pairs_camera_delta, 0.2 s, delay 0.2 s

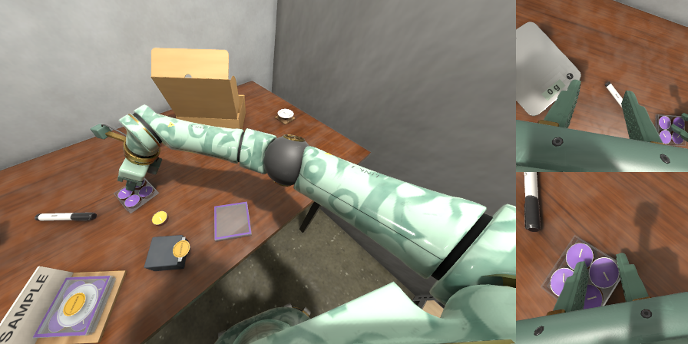R -345 22 479, -58 53 62, -6 -79 61, 36. L -535 39 225, -41 15 90, 73 -54 42, 52. Base. Camera 425, 0 -61 -79

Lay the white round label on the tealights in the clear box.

R: position x=+2 y=-3 z=-4 grip=+15 | L: position x=+0 y=+0 z=+0 | base forward=+0 left=+0 turn_left=+0.0
